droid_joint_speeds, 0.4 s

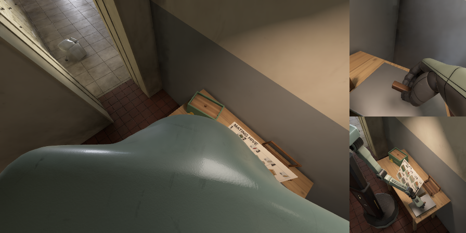R joints 94 24 54 -8 -37 44, 47 -682 54, 28 -21 -94, -60 -80 0, 15, tips 20 38 148, 31 72 150, 9 73 150, -13 48 80. Torso joints 809. Base. Camera 87 14 966, 39 10 -91, 25 -97 0

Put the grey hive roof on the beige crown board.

[0.00, -0.01, 0.05, 0.01, -0.04, -0.01, 1.00, 0.001, 0.022, -0.006, -0.001, -0.012, -0.003, -0.001, -0.011, -0.002, 0.000, 0.000, -0.011, 0.000, 0.000, 0.000, 0.000]
